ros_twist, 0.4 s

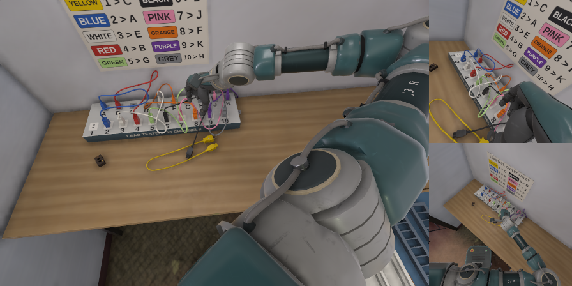R 447 -316 239, 7 20 -98, 99 -12 4, 32, tips 15 14 124, 15 80 125, 7 43 74, -10 40 66, -21 39 59. Base. Head -45 57. Camera 100 -55 696, 38 -38 -84, -71 -71 0

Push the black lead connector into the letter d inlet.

twist: {linear: {x: -0.027, y: 0.050, z: -0.129}, angular: {x: 0.50, y: 0.05, z: 0.53}}
gripper: {position: 0.033}
thumb: {thumb_x: 0.000, thumb_y: 0.000, thumb_z: 0.000}
index: {index_x: 0.000, index_y: 0.000, index_z: 0.000}
middle: {middle_x: 0.000, middle_y: 0.000, middle_z: 0.000}
ring: {ring_x: 0.000, ring_y: 0.000, ring_z: 0.000}
little: {little_x: 0.000, little_y: 0.000, little_z: 0.000}
cmd_vel: {linear: {x: 0.000, y: 0.000}, angular: {z: 0.000}}
head: {pan: 0.00, tilt: 0.00}
